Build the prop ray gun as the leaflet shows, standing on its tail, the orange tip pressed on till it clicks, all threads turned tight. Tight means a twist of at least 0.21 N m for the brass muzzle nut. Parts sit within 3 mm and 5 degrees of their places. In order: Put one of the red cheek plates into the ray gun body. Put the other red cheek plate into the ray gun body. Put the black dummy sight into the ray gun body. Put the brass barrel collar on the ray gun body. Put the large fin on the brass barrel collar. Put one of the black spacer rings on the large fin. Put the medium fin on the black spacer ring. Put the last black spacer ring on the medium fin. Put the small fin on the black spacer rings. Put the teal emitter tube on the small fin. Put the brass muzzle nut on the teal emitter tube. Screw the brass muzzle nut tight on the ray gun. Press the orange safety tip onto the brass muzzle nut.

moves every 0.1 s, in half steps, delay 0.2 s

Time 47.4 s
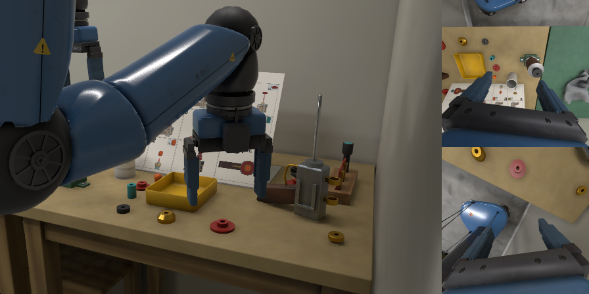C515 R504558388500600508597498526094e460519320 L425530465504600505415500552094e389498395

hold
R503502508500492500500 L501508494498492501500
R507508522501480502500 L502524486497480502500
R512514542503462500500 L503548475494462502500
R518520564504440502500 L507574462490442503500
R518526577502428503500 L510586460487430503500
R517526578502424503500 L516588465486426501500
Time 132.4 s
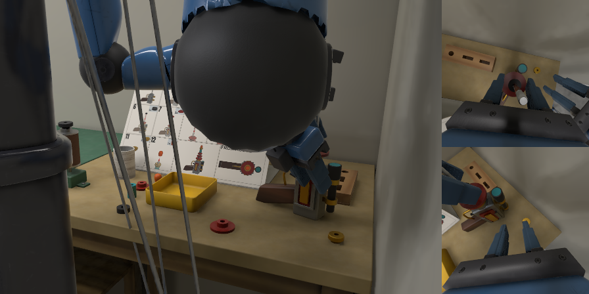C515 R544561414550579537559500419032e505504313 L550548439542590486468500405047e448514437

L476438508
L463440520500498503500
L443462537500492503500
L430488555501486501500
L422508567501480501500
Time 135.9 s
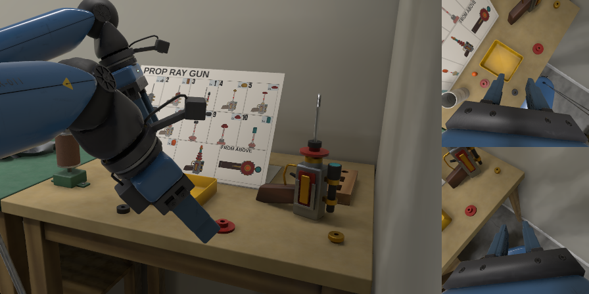C515 R497560370556578528544500410032e442504278 L468546444541591502502501400047e381512399

hold
hold
L506504490500506500503
L527516484500512500500
L549534475499516502500
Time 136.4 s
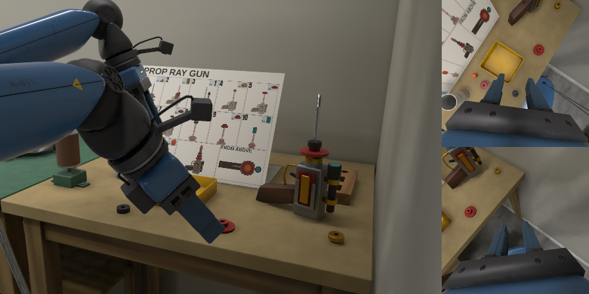C515 R498561370555579527544500410032e442504279 L469547444541591501502500400047e382512399

L564548463501520503500
L570554454501520503500
L567556451499518502500
L566556450500514500500
L566556450500512500500
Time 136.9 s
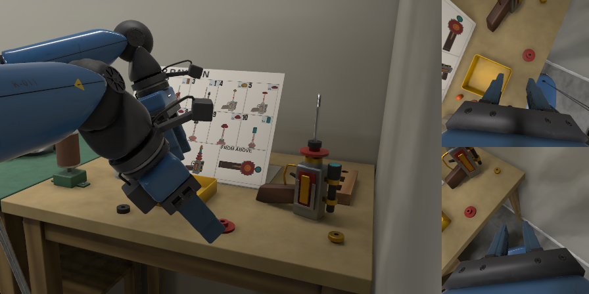C515 R498561371555579527544500410032e442504278 L484558435538592495485500401050e387514406

L561558453500510500500
L553558462500506500500
L533550478500504500500
L513538491
L502520497
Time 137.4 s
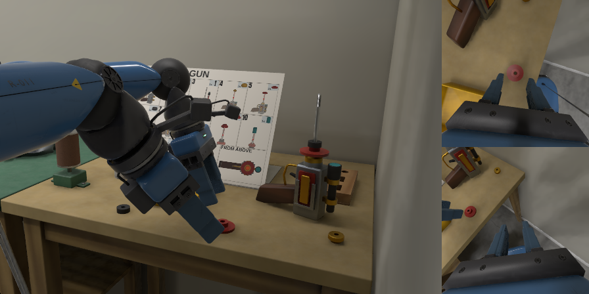C515 R498561370555579527544500410032e442504278 L500574423537593492476501403050e400515411

L498504499
hold
hold
hold
hold
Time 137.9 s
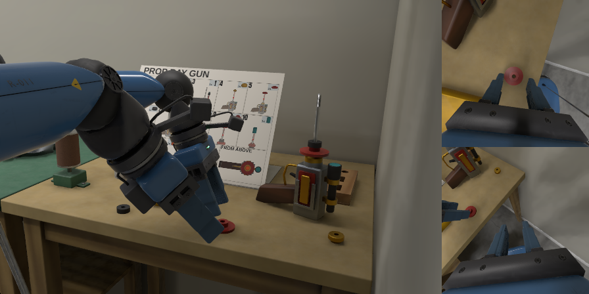C515 R498561370555579527544500410032e442504278 L501578422537593491476501403050e401515412

L502500501
L501500503
hold
L500500500
hold
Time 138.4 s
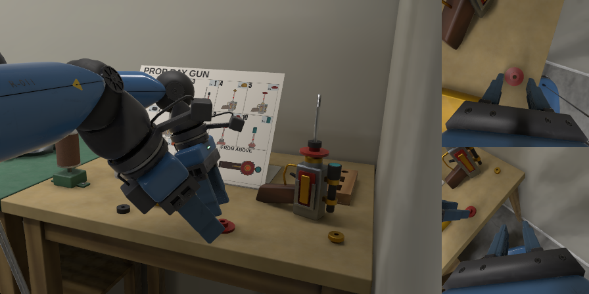C515 R498561370555579527544500410032e442504278 L501578423537593491476501403050e402515412

hold
L507508500
L513516499499500502500
L514522497
L514524497
L513520499
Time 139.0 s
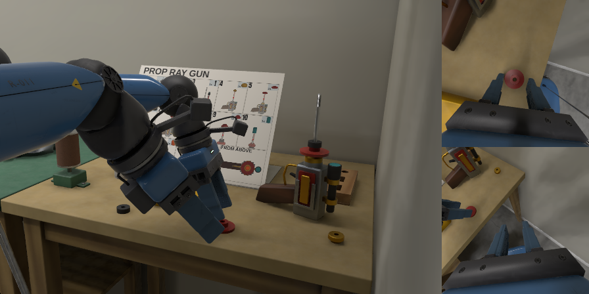C515 R498561370555579527544500410032e442504278 L503580422536593491476500403050e404515412

L507514500
L503506499
hold
hold
hold
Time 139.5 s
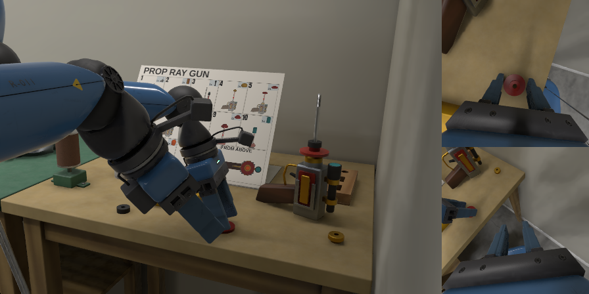C515 R498561370555579527544500410032e442504278 L505585422536593491476500403050e407514413

hold
L500500500500500500460
L500500500500500500460
L500500500500500500460
hold
L500498500500500500460
L500498500500500500472
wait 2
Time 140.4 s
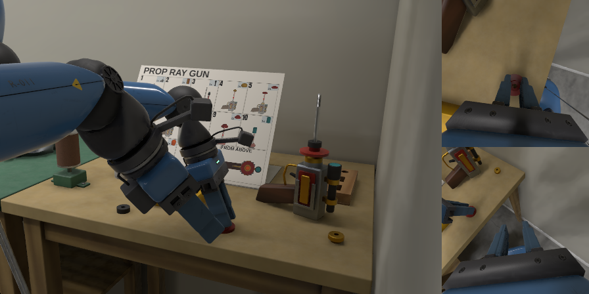C515 R498561370555579527544500410032e442504278 L505585422536593491476500403022e407514413

L500492500
L500478500
L505458503
L516436508500498500500
L531422515499496502500
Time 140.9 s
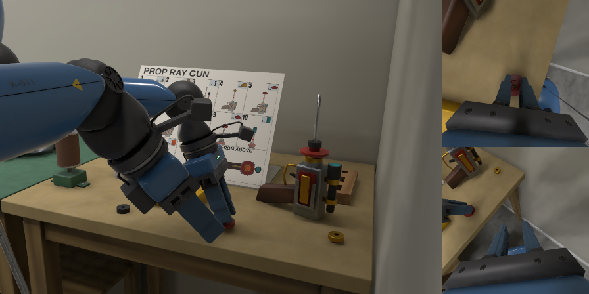C515 R498561370555579527544500410032e442504278 L505581422536593491476500403021e406514413

L540418519501496503500
L545416522501496503500
L548418526499496502500
L549418527500496500500
L549420527500496500500
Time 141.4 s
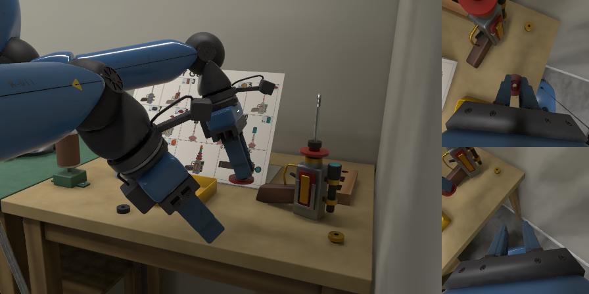C515 R498561370555579527544500410032e442504278 L515559427535593492479500402021e415513415

L551420528500496500500
L551420528500496500500
L552420526500496500500
L553420525
L550420522501498498500
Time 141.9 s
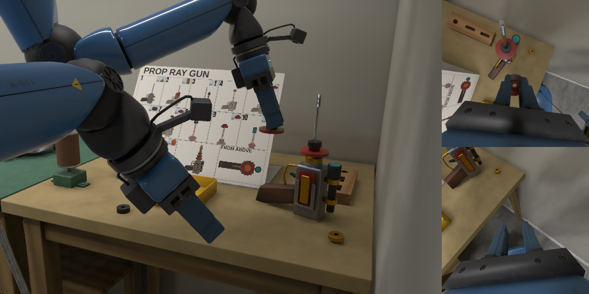C515 R498561370555579527544500410032e442504278 L529537435536593493483500401021e432508420

L547420519501498498500
L536440514
L523476508
L512500503
hold
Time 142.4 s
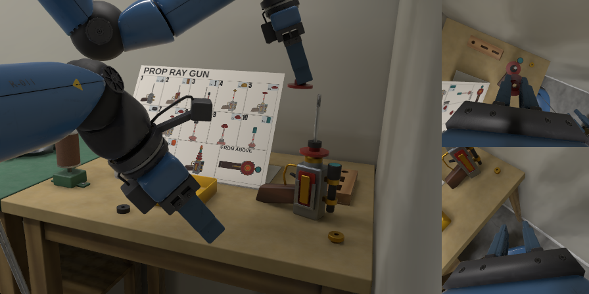C515 R498561370555579527544500410032e442504278 L541518440536593494484500401021e449498425

hold
hold
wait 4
L507500500
L516500498
L524500496
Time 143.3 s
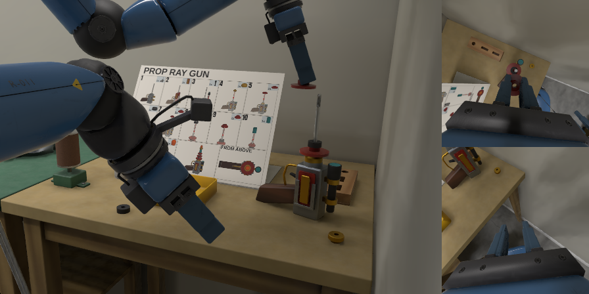C515 R498561370555579527544500410032e442504278 L542519440536593494484500401021e450497425

L527502496
L527502496
L521504497
L511506498
L504508498
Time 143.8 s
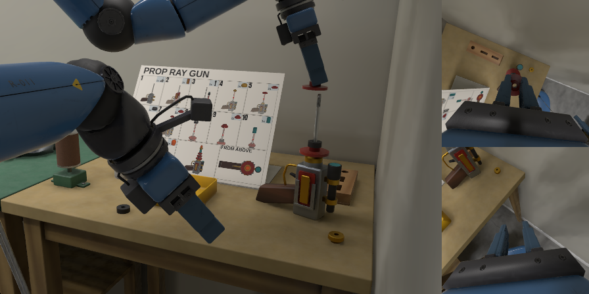C515 R498561370555579527544500410032e442504278 L548520439536593494484500401021e455494425

L500510500
L497512501
L498516499
L500520500
L500528500
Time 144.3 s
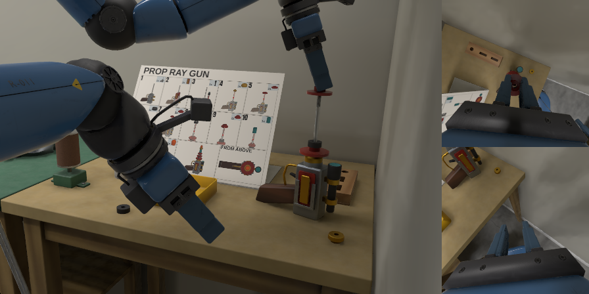C515 R498561370555579527544500410032e442504278 L550522439536593494484500401021e455494425

L500538500
L500544500
L500546500
L500546500
L500544500
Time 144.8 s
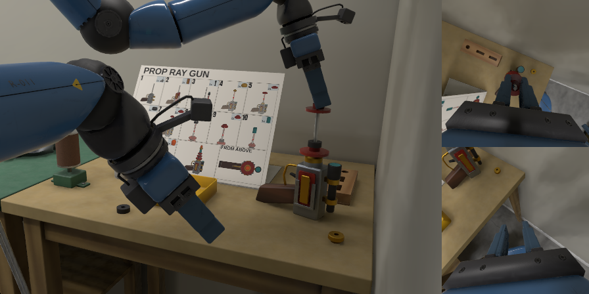C515 R498561370555579527544500410032e442504278 L550531439536593494484500401021e453496424

L500540500
L498534499
L498524499
L500514500
L499506502
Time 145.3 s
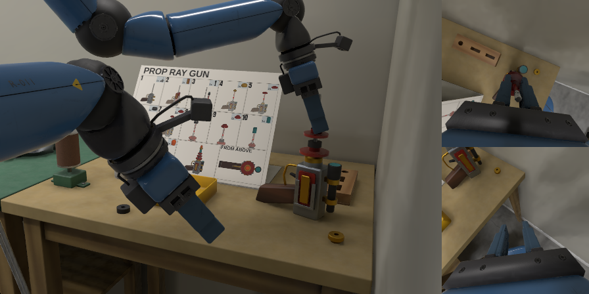C515 R498561370555579527544500410032e442504278 L550543439536593494484500401021e451497424

hold
hold
hold
L500500500500500500532
hold
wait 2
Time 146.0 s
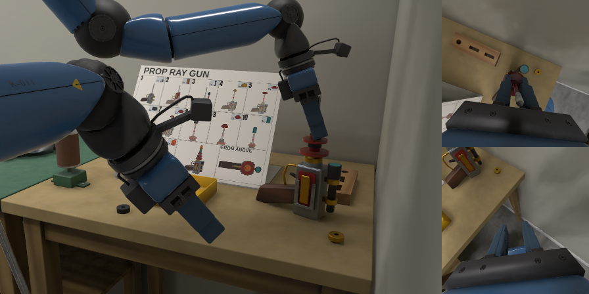C515 R498561370555579527544500410032e442504278 L550545439536593494484500401021e451497424

hold
hold
hold
hold
L496490500
L491476499
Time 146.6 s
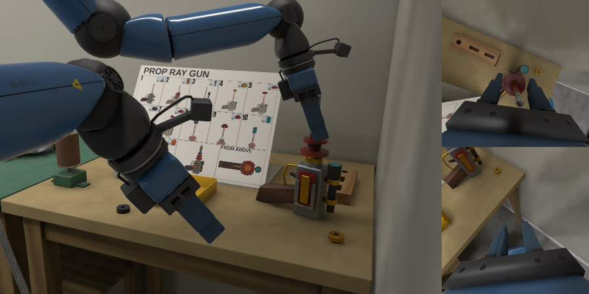C515 R498561370555579527544500410032e442504278 L550545439536593494484500401053e451497424

L484456502
L478434505
L458448502500498500500
L432488499
L412526496500498500500
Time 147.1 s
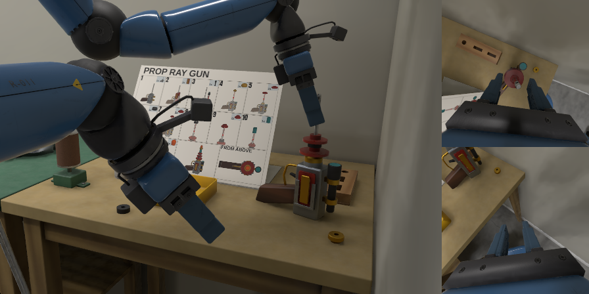C515 R498561370555579527544500410032e442504278 L547536439537593494484500401053e449498424

L406544494500498500500
L405552496500496500500
L407554497
L407554497500496500500
L407552497500496500500
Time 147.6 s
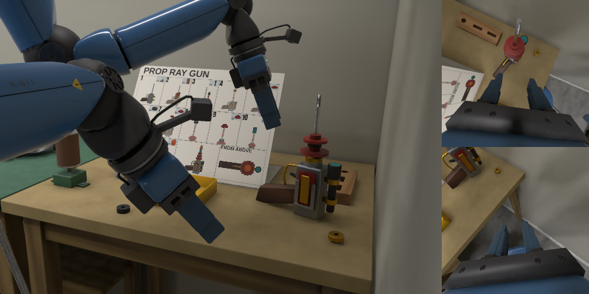C515 R498561370555579527544500410032e442504278 L524541439538593496487500401053e429509420

L405548496499496502500
L404546498499494502500
L403546499502494501500
L403544499502492501500
L403542499500492500500
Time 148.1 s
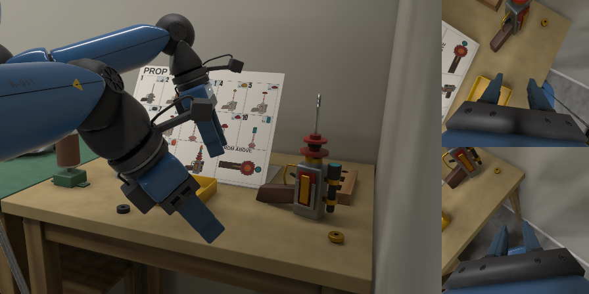C515 R498561370555579527544500410032e442504278 L498555438538593497491500400053e402515413

L402542501499492502500
L400540500501490503500
L402538501501488503500
L404540502499486502500
L411542502500484500500
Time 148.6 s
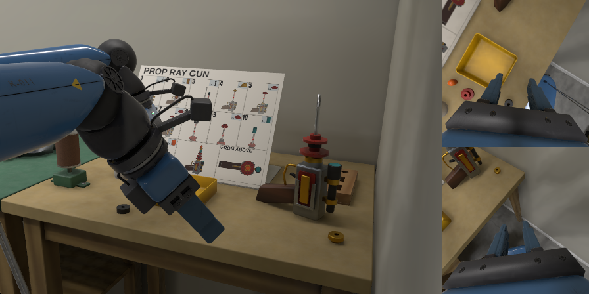C515 R498561370555579527544500410032e442504278 L471567438537593500499500400053e378512401

L433542500502488501500
L464540501502494501500
L487530501
hold
hold
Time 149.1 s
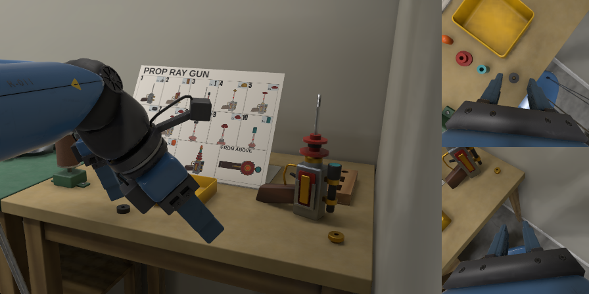C515 R498561370555579527544500410032e442504278 L451578438536593504510500401053e368506387

hold
L500500500
L503504499
L509512501499500502500
L512518503
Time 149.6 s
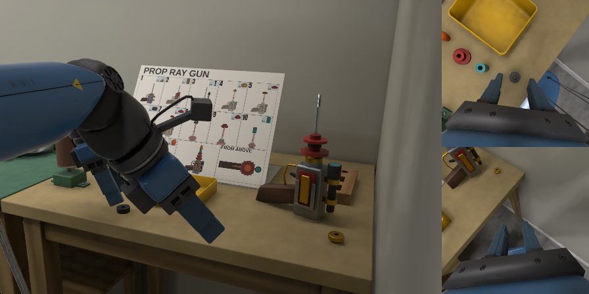C515 R498561370555579527544500410032e442504278 L451580438536593504510500401053e368506387

L512524503
L512522503
L509516501
L504510500
hold
